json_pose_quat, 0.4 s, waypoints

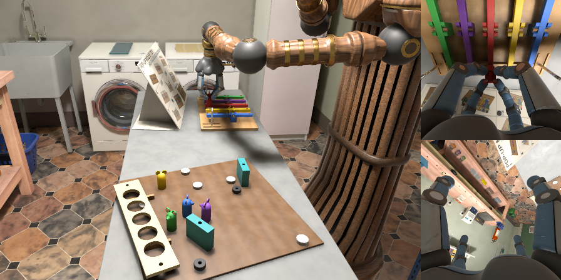R 774 -207 614, 57 3 -82, -1 100 3, 195, tips 0 -110 179, 109 0 179, 0 109 179, -109 0 179. L 532 -303 96, 0 0 -100, -58 81 0, 27, tips 0 23 176, 24 0 177, 0 -23 177, -23 0 177. Base. Camera 897 1077 611, -23 -85 -46, -97 25 3
{"right": {"position": [0.774, -0.207, 0.614], "rotation": [0.300, 0.001, 0.954, 0.017], "gripper": 0.195, "thumb": [0.000, -0.110, 0.179], "index": [0.109, 0.000, 0.179], "middle": [0.000, 0.109, 0.179], "ring": [-0.109, 0.000, 0.179]}, "left": {"position": [0.532, -0.303, 0.096], "rotation": [0.001, -0.305, 0.952, 0.000], "gripper": 0.027, "thumb": [0.000, 0.023, 0.176], "index": [0.024, 0.000, 0.177], "middle": [0.000, -0.023, 0.177], "ring": [-0.023, 0.000, 0.177]}, "base": [0.000, 0.000, 0.000]}

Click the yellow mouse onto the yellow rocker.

{"right": {"position": [0.773, -0.207, 0.614]}, "left": {"position": [0.546, -0.275, 0.144], "rotation": [0.002, -0.348, 0.937, 0.000], "gripper": 0.039, "thumb": [0.000, 0.030, 0.179], "index": [0.029, 0.000, 0.179], "middle": [0.000, -0.029, 0.179], "ring": [-0.029, 0.000, 0.179]}}
